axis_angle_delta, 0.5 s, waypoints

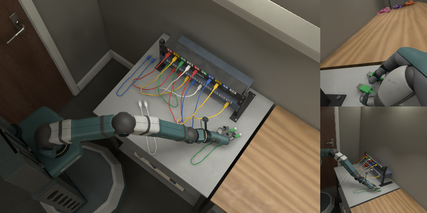R 743 -471 823, 85 6 -53, 8 -100 0, 12, tips 15 28 124, 16 65 126, 6 44 74. Base. Camera 129 -672 2480, 25 30 -92, 75 -66 -1

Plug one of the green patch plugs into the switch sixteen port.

position: 0.7 -0.4 -1.0; rotation: -0.05 -0.10 -0.99 0.9; gripper: 1.2; thumb: 0.0 -0.1 0.1; index: 0.0 0.0 0.0; middle: 0.0 0.0 0.0
base: 0.0 0.0 0.0
